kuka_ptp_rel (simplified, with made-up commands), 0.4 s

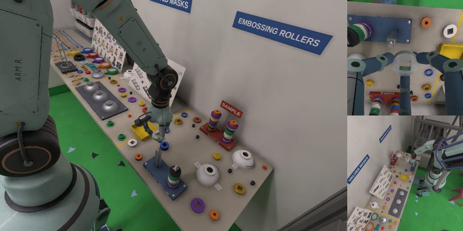R joints 10 5 131 2 36 -75, 331 -57 188, 2 0 -100, 44 90 1, 40, tips 0 -29 146, 25 14 146, -23 13 146. Torso joints 288. Base. Camera 24 -400 678, 57 51 -65, 73 -67 11

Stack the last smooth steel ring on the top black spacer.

PTP_REL {A1 14.55, A2 2.10, A3 -2.47, A4 3.08, A5 0.89, A6 -16.35}
GRIP(25.6)
